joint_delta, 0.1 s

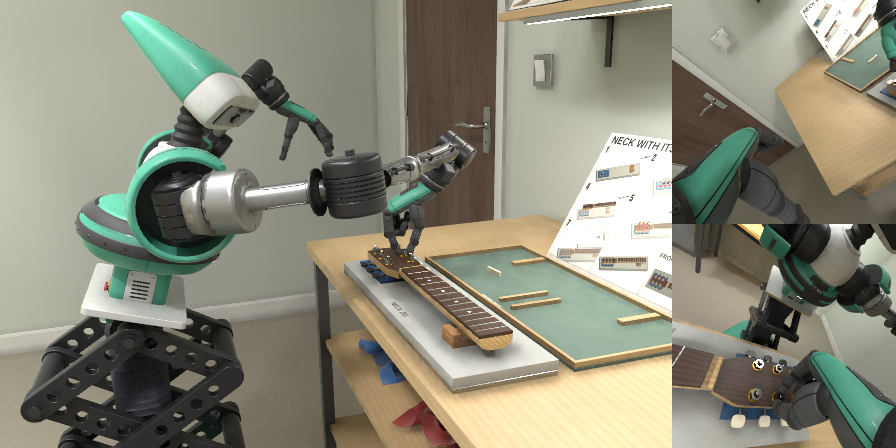R joints 117 34 -95 76 132 -105 -109, 516 -132 67, 0 0 -100, -92 40 0, 2, tips 15 34 124, 16 58 126, 7 44 72, -10 40 64, -21 39 57. L joints 112 75 -46 136 92 -104 58, 403 231 224, 0 0 -100, -100 0 0, 96, tips 15 12 123, 21 -106 124, 4 -106 125, -13 -107 122, -28 -104 102. Torso joints 114. Base. Camera 88 -1277 432, 24 94 -25, 97 -26 -5

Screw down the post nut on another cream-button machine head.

R508534490529519560580498t502514496i503483494m500500497r500500497l501501498 L500498499500499499501500 B500500500
